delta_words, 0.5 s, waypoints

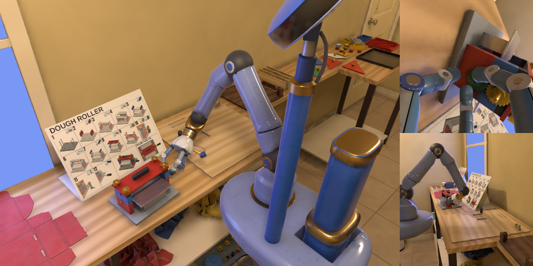R -126 856 951, -47 56 -68, -52 -80 -31, 18, tips 0 -17 145, 15 9 145, -15 8 145. Base. Camera 909, 0 58 82, 100 1 0

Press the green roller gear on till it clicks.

R left 2 near 4 tipaway 0 close 3t500500502i500500502m500500502 B500500500
